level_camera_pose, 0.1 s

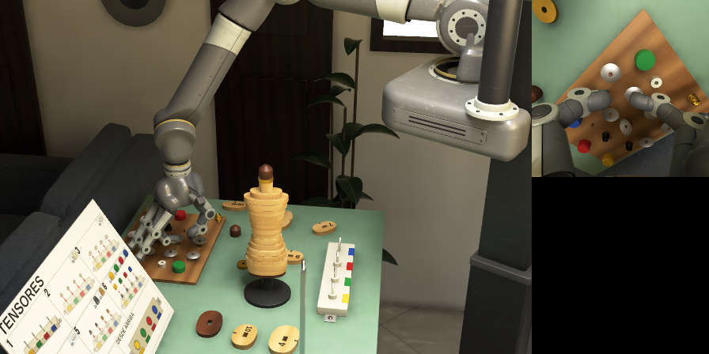R -204 918 1495, 1 100 0, -84 1 -54, 22, tips 0 -24 158, 30 124 157, 0 21 161, -30 119 162. Base. Camera 981, -1 45 89, 100 1 0
R449730624501600500416501446022t500500500i500500500m500500500r500500500 B500500500

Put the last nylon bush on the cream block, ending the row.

R442731619501600500409501459021t500501500m500499500r500506494
